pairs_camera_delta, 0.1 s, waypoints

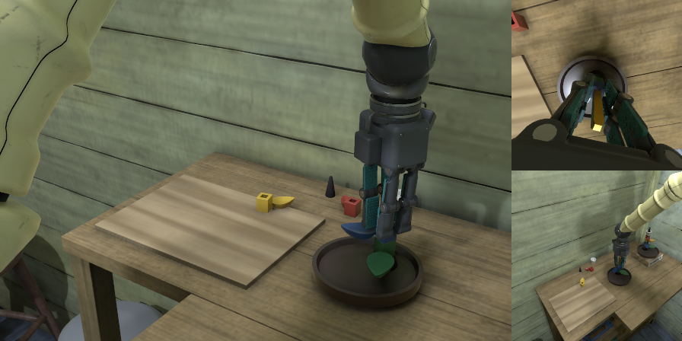R 178 64 882, 2 91 42, 44 37 -82, 20. Camera 1331, -2 -90 -43

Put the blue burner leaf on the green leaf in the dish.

position x=+0 y=+0 z=+0 rotation rx=+0.6 ry=-0.5 rz=-0.2 grip=+32
